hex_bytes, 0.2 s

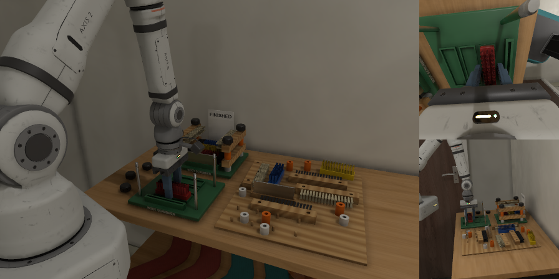R -112 452 746, 0 100 0, -40 0 -92, 38. Camera 491, -1 38 93, 100 2 0

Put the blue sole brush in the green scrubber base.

800800800800800800A7C
